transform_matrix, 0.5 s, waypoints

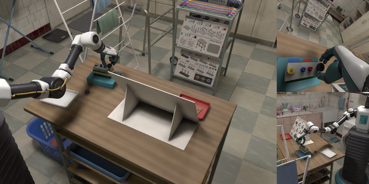R 616 -505 132, -1 0 -100, 68 -74 -1, 31, tips 14 24 124, 24 69 125, 6 70 125, -10 40 62, -22 40 55. Base. Camera -612 -786 993, 76 7 -65, 9 -100 -1
matrix: 0.737 0.676 -0.010 0.616 0.676 -0.737 0.002 -0.505 -0.006 -0.008 -1.000 0.132; gripper: 0.031; thumb: 0.014 0.024 0.124; index: 0.024 0.069 0.125; middle: 0.006 0.070 0.125; ring: -0.010 0.040 0.062; little: -0.022 0.040 0.055
base: 0.000 0.000 0.000

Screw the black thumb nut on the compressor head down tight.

matrix: -0.106 0.994 -0.001 0.617 0.994 0.106 0.003 -0.505 0.004 -0.001 -1.000 0.130; thumb: 0.015 0.024 0.124; middle: 0.006 0.071 0.125; ring: -0.010 0.040 0.065; little: -0.021 0.040 0.059
